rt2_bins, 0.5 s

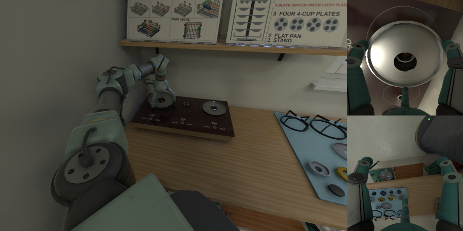R 345 -318 304, 0 0 -100, 0 100 0, 142, tips 0 -82 147, 71 41 147, -71 41 147. L 461 661 105, 3 12 -99, 21 97 13, 142, tips 0 87 143, 75 -43 143, -75 -43 142. Base. Head 50 40. Camera 79 67 559, 48 59 -65, 77 -64 0

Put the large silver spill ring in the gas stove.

0 128 128 128 128 128 128 0 128 128 128 128 128 128 128 128 128 125 131 120 128 128 128 0 128 128 128 128 128 128 128 128 128 128 128 128 128 128
